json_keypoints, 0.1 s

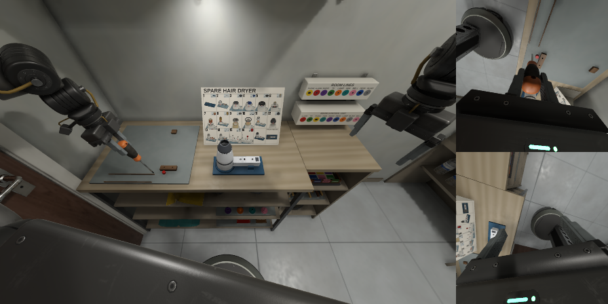R 485 -309 342, 0 0 -100, -73 -69 0, 110. L 412 462 225, 6 -23 -97, 96 27 0, 31. Base. Camera 126 18 640, 64 14 -76, 21 -98 0
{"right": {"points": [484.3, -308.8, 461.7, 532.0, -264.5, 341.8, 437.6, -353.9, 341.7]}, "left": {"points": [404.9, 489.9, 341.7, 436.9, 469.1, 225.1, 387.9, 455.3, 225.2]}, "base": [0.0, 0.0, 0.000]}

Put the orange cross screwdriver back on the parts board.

{"right": {"points": [484.5, -309.6, 461.2, 532.1, -265.3, 341.3, 437.7, -354.7, 341.2]}, "left": {"points": [403.7, 519.7, 314.8, 419.6, 493.4, 198.4, 399.8, 489.1, 198.4]}}
